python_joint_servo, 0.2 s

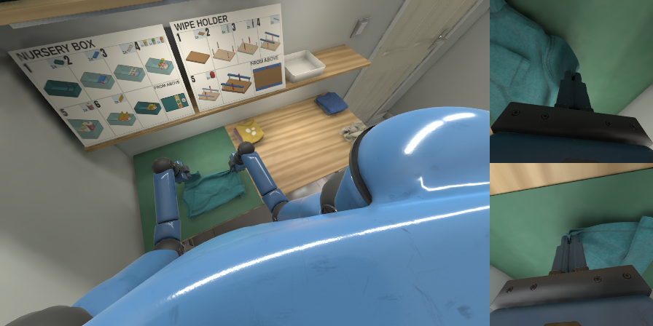R joints -2 4 92 15 -85 -89, 503 -139 40, 18 27 -95, -98 0 -19, 4. L joints -10 12 88 10 -87 -81, 549 98 71, 20 -21 -96, 98 0 20, 4. Torso joints 767. Base. Camera 91 -27 856, 45 -20 -87, -41 -91 0
right.servo_j([-0.041, 0.072, 1.612, 0.267, -1.488, -1.549])
right.gripper.move(0.004)
left.servo_j([-0.167, 0.210, 1.542, 0.173, -1.518, -1.416])
left.gripper.move(0.004)
torso.move(0.767)
base.move(0.000, 0.000, 0.000)

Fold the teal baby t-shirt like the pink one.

right.servo_j([-0.040, 0.081, 1.616, 0.271, -1.526, -1.539])
right.gripper.move(0.006)
left.servo_j([-0.167, 0.185, 1.621, 0.181, -1.608, -1.397])
left.gripper.move(0.005)
